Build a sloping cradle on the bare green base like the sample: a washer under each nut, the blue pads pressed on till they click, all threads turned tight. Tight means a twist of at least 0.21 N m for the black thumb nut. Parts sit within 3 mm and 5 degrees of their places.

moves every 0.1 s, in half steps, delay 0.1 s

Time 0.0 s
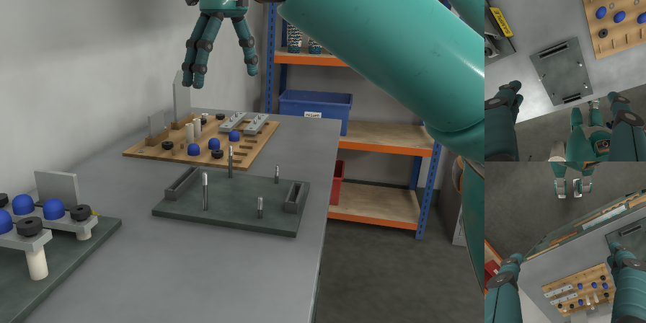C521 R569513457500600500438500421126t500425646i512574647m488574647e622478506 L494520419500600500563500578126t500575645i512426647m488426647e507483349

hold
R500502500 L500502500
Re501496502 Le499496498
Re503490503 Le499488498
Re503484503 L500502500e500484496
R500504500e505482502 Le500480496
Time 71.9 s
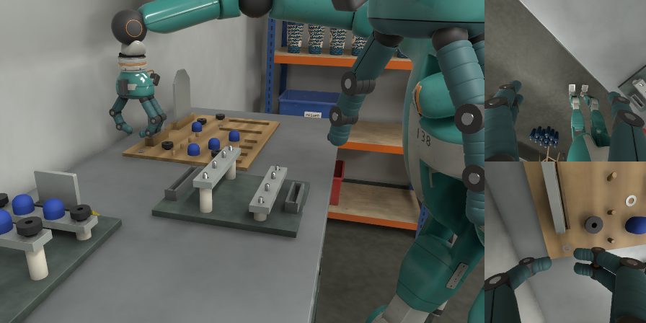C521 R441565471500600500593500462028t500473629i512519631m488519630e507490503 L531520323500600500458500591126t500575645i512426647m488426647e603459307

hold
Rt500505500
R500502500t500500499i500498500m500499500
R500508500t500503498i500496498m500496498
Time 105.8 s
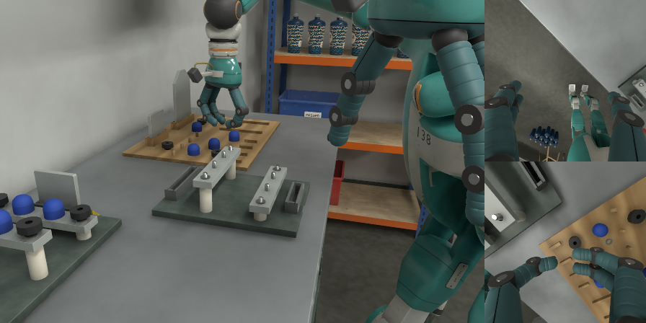C521 R488556462500600499432501573019t500481630i512517631m488518631e523477526 L531520323500600500458500591126t500575645i512426647m488426647e603459307

R444530568501526502500e507508510
R460536549501512502500e499508503
R475538530501506502500e494510496
R490534512
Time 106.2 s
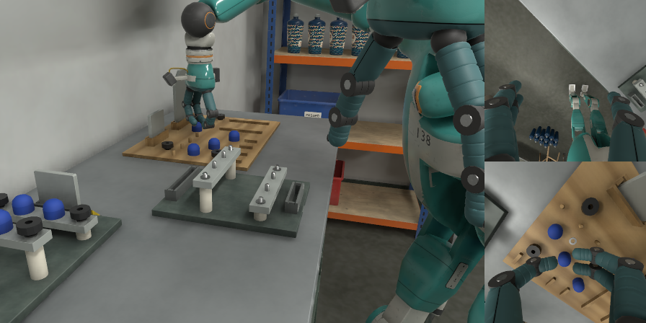C521 R476562477501600499448501585019t500481630i512517631m488518631e524480529 L531520323500600500458500591126t500575645i512426647m488426647e603459307

R497520504500500500500
hold
R499500498
hold
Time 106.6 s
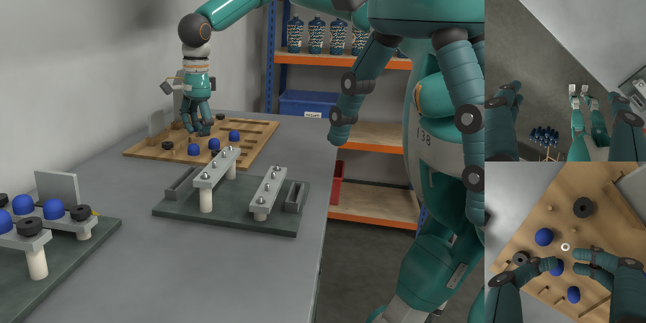C521 R474567478500600499449501586019t500481630i512517631m488518631e523481528 L531520323500600500458500591126t500575645i512426647m488426647e603459307

R500502500t500502500m500499500
R502506499i500499500m500498500
R501510497
R499510498m500499500
R500510500503500501500i500499500
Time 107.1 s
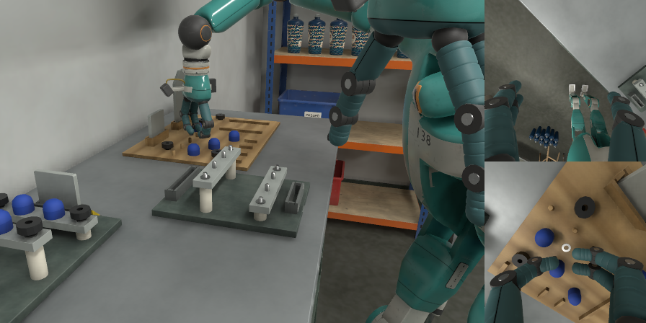C521 R474568478500600499449501586017t500483630i512517631m488516631e523481528 L531520323500600500458500591126t500575645i512426647m488426647e603459307

R500510500
R499512498
R500512500
R500512500
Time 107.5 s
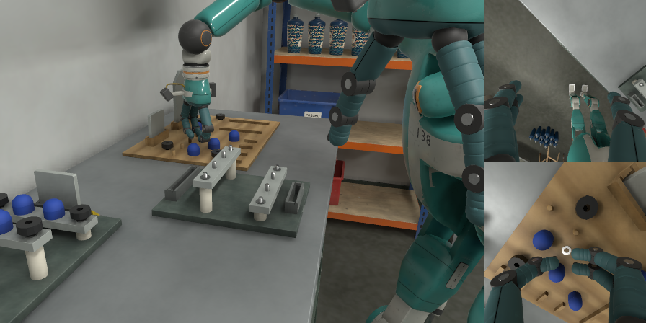C521 R474571478500600500449500586016t500483630i512516630m488516631e522482527 L531520323500600500458500591126t500575645i512426647m488426647e603459307

R500510500
R500510500
R500510500
R500510500
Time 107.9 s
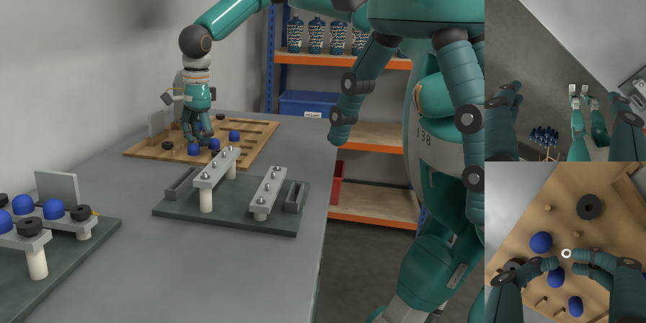C521 R474573478500600500449500586016t500483630i512516630m488516631e521483527 L531520323500600500458500591126t500575645i512426647m488426647e603459307

R500510500
R500510500
R500508500
R500506500
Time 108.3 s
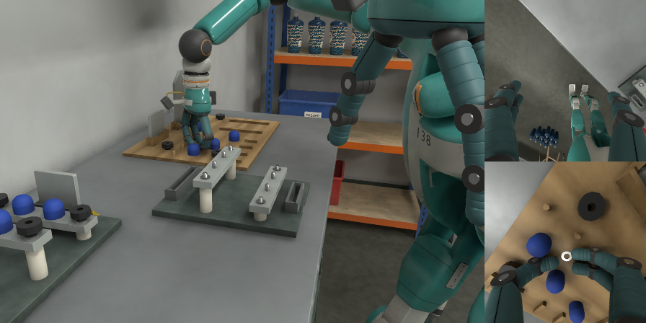C521 R474575478500600500449500586016t500483630i512516630m488516631e521483526 L531520323500600500458500591126t500575645i512426647m488426647e603459307

R500508500
R500500500
hold
hold
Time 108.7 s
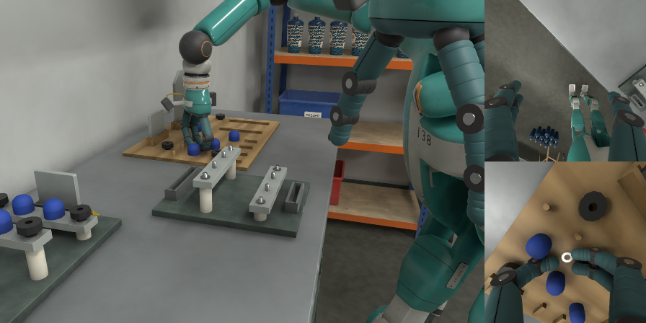C521 R474576478500600500449500586016t500483629i512516630m488516631e521484526 L531520323500600500458500591126t500575645i512426647m488426647e603459307

hold
Rt500499500
hold
Rt500503500i500497500m500497500
Rt500505500i500495500m500495500
R500502500m500495500
R500504500t500504500i500495500m500495500
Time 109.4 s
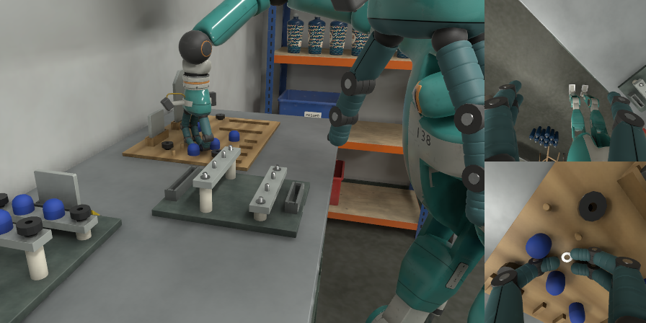C521 R474576478500600500449500586012t500485629i512514630m488514631e521483526 L531520323500600500458500591126t500575645i512426647m488426647e603459307

R500506500t500503500i500495500m500495500
Rt500503500i500495500m500495500
Rt500499500i500499500m500499500
Rt500501498i500498498m500498498
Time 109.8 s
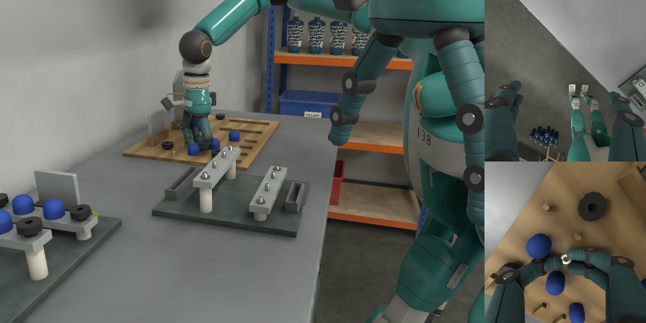C521 R474576478500600500449500586005t500488630i512510631m488510631e521484526 L531520323500600500458500591126t500575645i512426647m488426647e603459307

R502504499t500502498
Rt500504498i500498499m500497499
hold
R500502500t500503499
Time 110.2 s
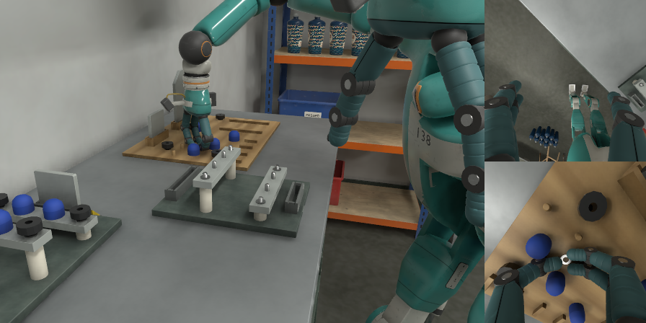C521 R474576478500600500449500586006t500488629i512510630m488510630e521484526 L531520323500600500458500591126t500575645i512426647m488426647e603459307

hold
R500500500
R500494500
R500488500
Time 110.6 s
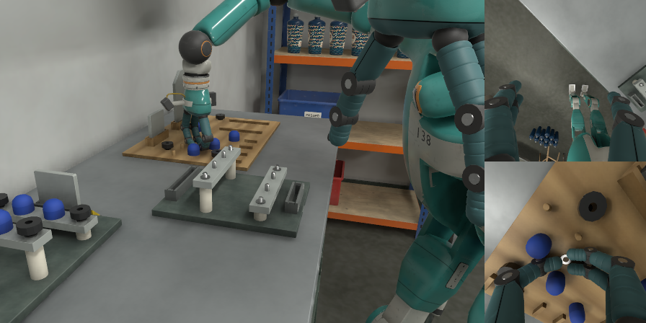C521 R474576478500600500449500586005t500488629i512510630m488510631e521484526 L531520323500600500458500591126t500575645i512426647m488426647e603459307

R502474499500496500500
R503464496500492500500
R507452483500484500500
R513446467500472500500
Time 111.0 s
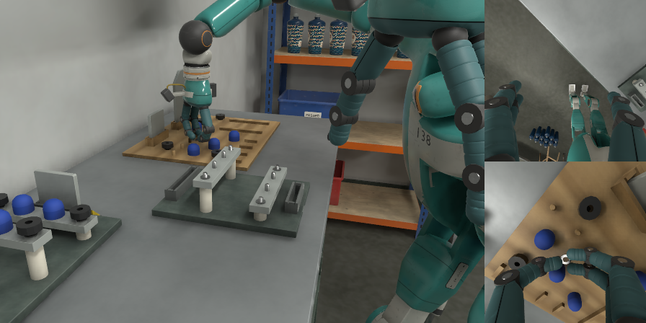C521 R475569477500600500445500584005t500488629i512510630m488510631e522482527 L531520323500600500458500591126t500575645i512426647m488426647e603459307

R522448445500464500500
R532454424499458498500
R538464410499454498500
R542476401500452500500e469486451
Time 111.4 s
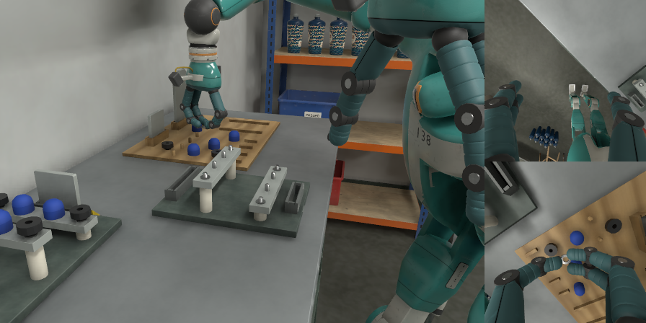C521 R481558463500600500423500564005t500488629i512510630m488510631e521479525 L531520323500600500458500591126t500575645i512426647m488426647e603459307

R541484404500454500500e467488443
R538488410499456498500e469492442
R532492424499464498500
R526494436498472501500
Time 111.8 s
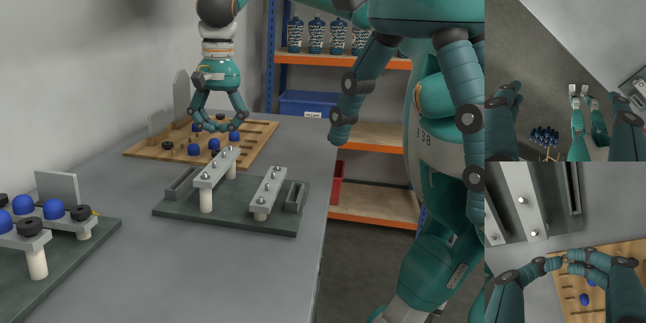C521 R489554443500600500406500534005t500488629i512510630m488510631e514477513 L531520323500600500458500591126t500575645i512426647m488426647e603459307

R521500452498484501500
R514502466499494498500
R506502481
R502502495
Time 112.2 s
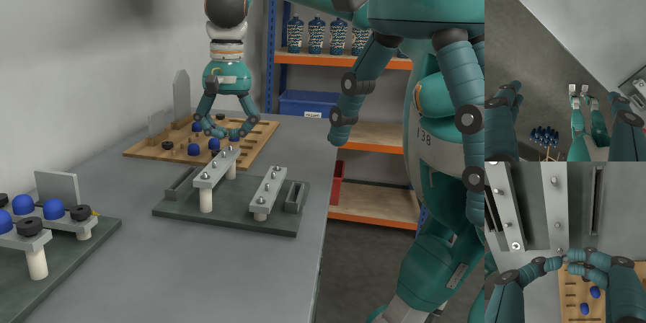C521 R494554433500600500403500524005t500488629i512510630m488510631e510477505 L531520323500600500458500591126t500575645i512426647m488426647e603459307

hold
hold
hold
R504504498
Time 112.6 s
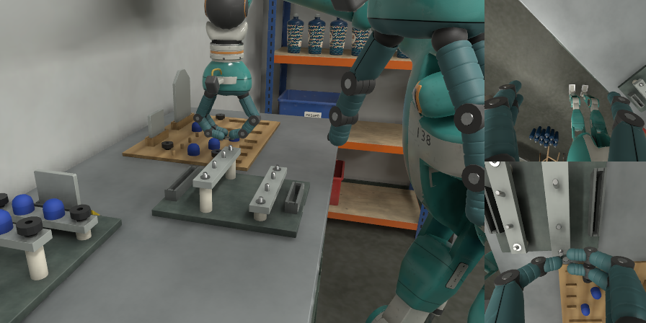C521 R494554433500600500403500525005t500488629i512510630m488510631e510477504 L531520323500600500458500591126t500575645i512426647m488426647e603459307

R507506496499500503500
R508508498
R508508498
R506508499
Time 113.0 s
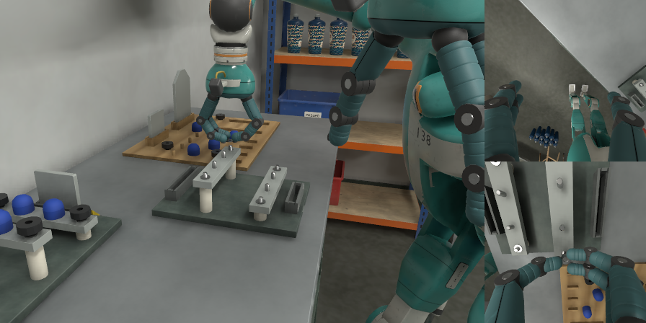C521 R495556433499600499403499525005t500488629i512510630m488510631e510477504 L531520323500600500458500591126t500575645i512426647m488426647e603459307

R502506499
R500506500501500502500
R500506500
R500506500
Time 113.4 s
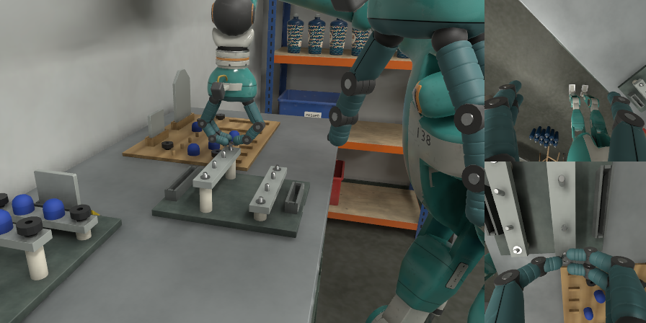C521 R496557432499600500403499525005t500488629i512510630m488510631e510478504 L531520323500600500458500591126t500575645i512426647m488426647e603459307

R500506500
R500506500
R500506500
R500506500
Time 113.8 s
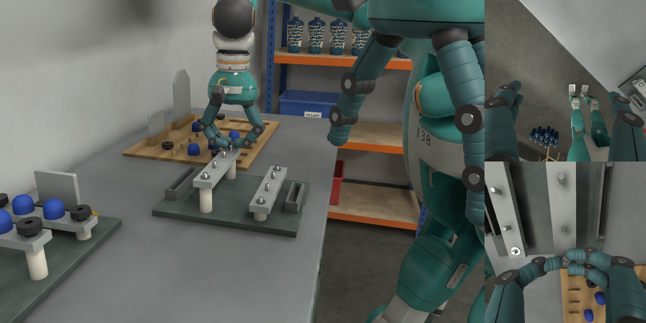C521 R496559433498600500403499525005t500488629i512510630m488510631e509479504 L531520323500600500458500591126t500575645i512426647m488426647e603459307

R500506500
R500506500
R500506500
hold
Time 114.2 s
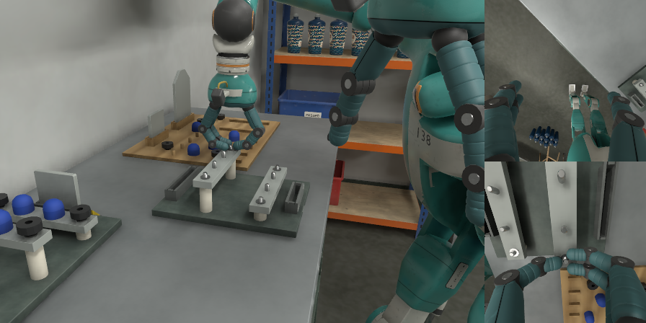C521 R495560432498600500403499525005t500487629i512510630m488510631e509479503 L531520323500600500458500591126t500575645i512426647m488426647e603459307

hold
Rt500502499i500499500m500498499
R500502500t500501500m500499500
R500498500t500499500i500501500m500501500
R500494500t500497500i500503500m500503500
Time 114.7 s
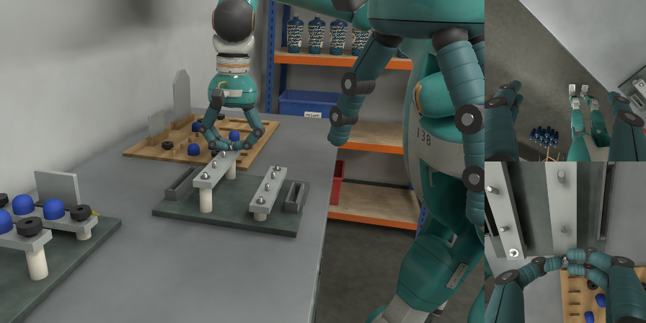C521 R496560432498600500403499525005t500487629i512510631m488510631e509479503 L531520323500600500458500591126t500575645i512426647m488426647e603459307

R500476500500498500500t500496500i500504500m500504500
R499462503500494500500t500495500i500507500m500507500
R496462511499480498500t500496500e512480514
R493470521501466497500
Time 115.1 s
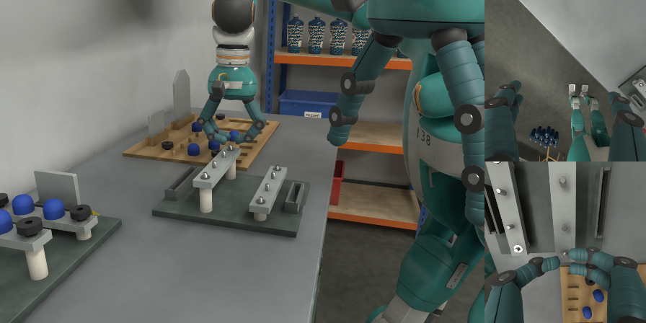C521 R495555433498600500403499523013t500484629i512514631m488513631e510478504 L531520323500600500458500591126t500575645i512426647m488426647e603459307

R492482529501460497500
R491494531501462497500
R492500529500470500500
R494500523500480500500
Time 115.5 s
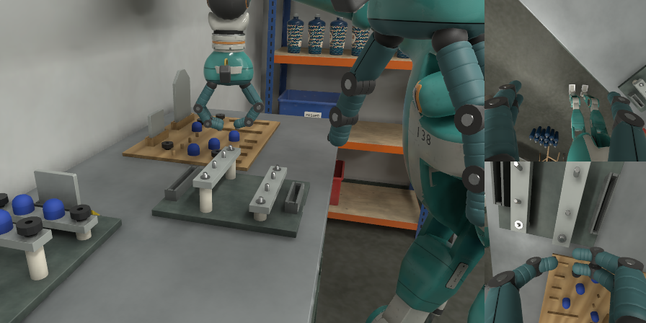C521 R494551438500600500400500495019t500481629i512517631m488517631e513476509 L531520323500600500458500591126t500575645i512426647m488426647e603459307

R497500513
hold
hold
hold
Rt500494507i500506506m500507506
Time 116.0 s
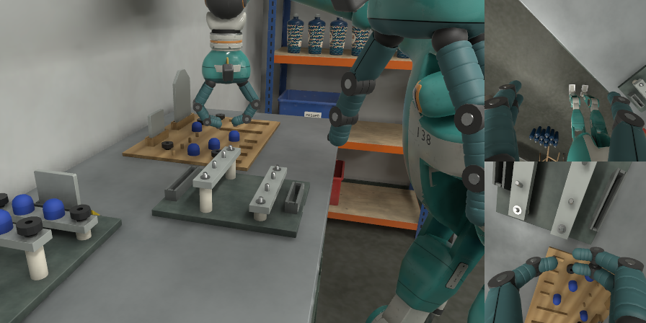C521 R493551441500600500401500486019t500481629i512518631m488517631e514476512 L531520323500600500458500591126t500575645i512426647m488426647e603459307

Rt500478515i500524515m500524515
Rt500461518i500544517m500544517
Rt500453510i500549510m500549510
hold
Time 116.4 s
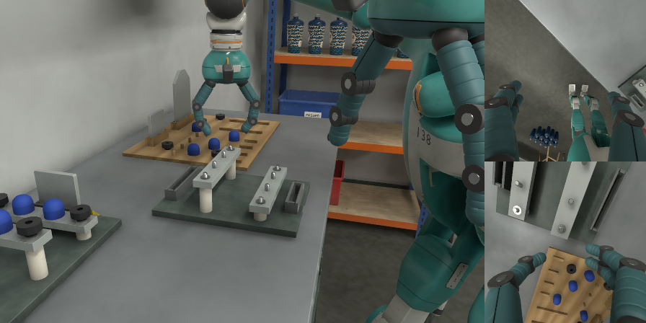C521 R493551442500600500401500486076t500454647i512548648m488547648e514476512 L531520323500600500458500591126t500575645i512426647m488426647e603459307

Rt500479498i500518498m500518498
Rt500491498m500506498
hold
R499500503500498500500t500503499i500496499m500496499
R494500519t500512500i500488500m500488500
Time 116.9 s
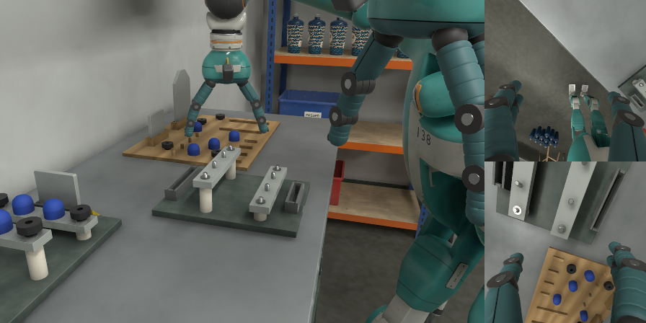C521 R493551441500600500401500486126t500425646i512574647m488574647e514476512 L531520323500600500458500591126t500575645i512426647m488426647e603459307

R490500534500494500500
R492500533500480500500t500510500i500489500m500489500
R493500526500464500500t500507499i500489499m500489499
R492500524500450500500t500506499i500489499m500489499
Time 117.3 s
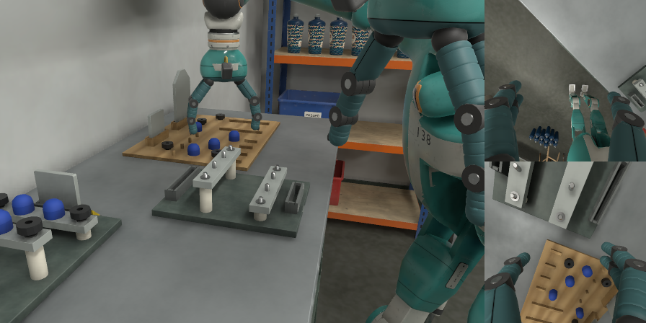C521 R491551447500600500402500479107t500437646i512562647m488561647e516477516 L531520323500600500458500591126t500575645i512426647m488426647e603459307

R491500527500442500500t500506500i500489500m500489500
R490500529500440500500t500506500i500488500m500488500
R491502531500438500500t500507500i500487500m500487500e512496519
R493506530500438500500t500508500i500488500m500488500
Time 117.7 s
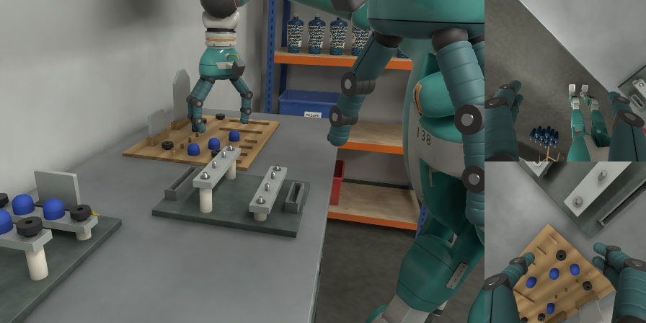C521 R489551453500600500419500441087t500444646i512548647m488548647e518478521 L531520323500600500458500591126t500575645i512426647m488426647e603459307

R491508527500438500500t500509500i500488500m500488500
R493514526500440500500t500509500i500488500m500488500
R494520523500446500500t500509500i500488500m500488500
R495528521500458500500t500509500i500495500m500495500
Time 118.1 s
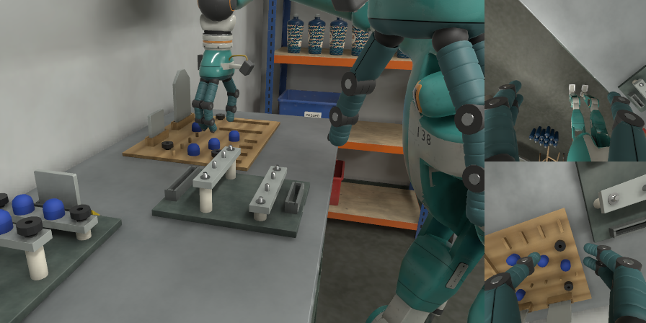C521 R488553459500600500455500411063t500454646i512534647m488534647e521478525 L531520323500600500458500591126t500575645i512426647m488426647e603459307

R495536516500474500500t500511500i500495500m500495500
R496538511502488499500t500512500
R498534505t500505500i500499500m500499500
R501522502500500500500t500503499i500495499m500496499
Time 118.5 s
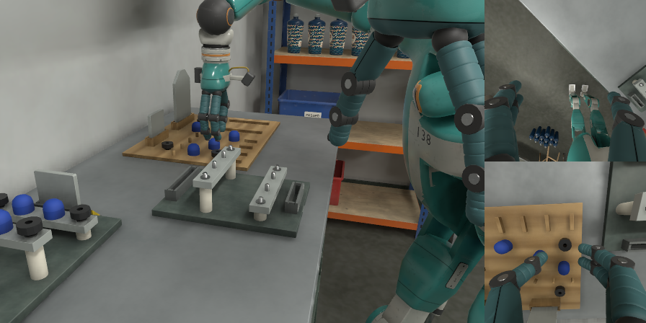C521 R486560463500600500475500403044t500466646i512527647m488527647e521481526 L531520323500600500458500591126t500575645i512426647m488426647e603459307

Rt500504500i500499500m500499500
R500500500t500503500i500499500m500499500
Rt500506499i500498500m500497500
R500502500t500501500i500500501m500499500
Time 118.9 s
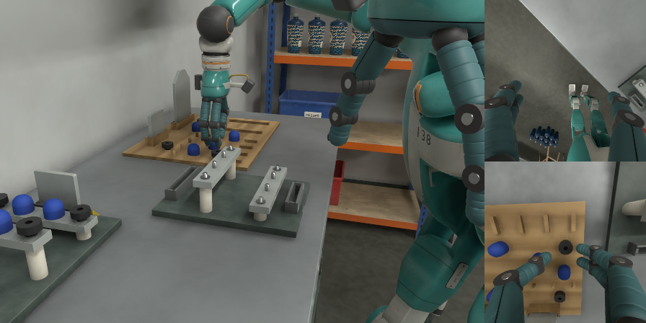C521 R487563463500600500475500403037t500471646i512525646m488525646e521482526 L531520323500600500458500591126t500575645i512426647m488426647e603459307

R501510502t500502500i500501500m500501500
R504518503
R503526501
R500530500
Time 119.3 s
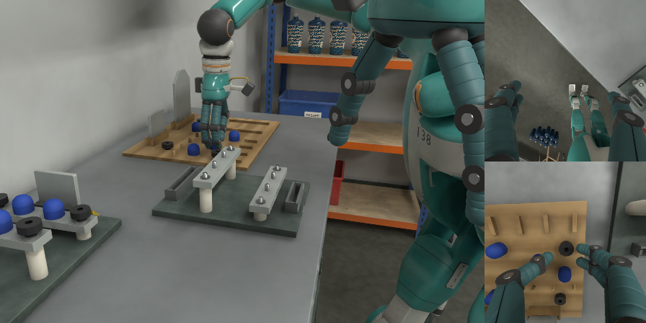C521 R487565463500600500475500403034t500473645i512525647m488525646e521482526 L531520323500600500458500591126t500575645i512426647m488426647e603459307

R500526500
R500518500e496500496
R500510500e498496496
hold
